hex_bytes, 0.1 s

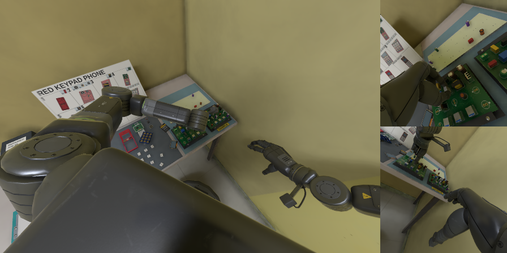R 278 518 167, -12 95 27, -37 -30 88, 96, tips 15 -12 123, 21 106 124, 4 106 125, -13 107 122, -28 104 102. L -21 578 365, -1 100 1, 56 1 -83, 2, tips 16 -34 124, 16 -56 126, 7 -45 63, -10 -43 56, -22 -41 51. Base. Head 26 57. Camera 1423, 0 85 53, 100 1 0

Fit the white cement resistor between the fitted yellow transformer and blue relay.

8008008008008008000008008008008008008008008008008008008008008008007FD7FC812800800800FFF800800800800800800800800800800800800800800800800800800800800
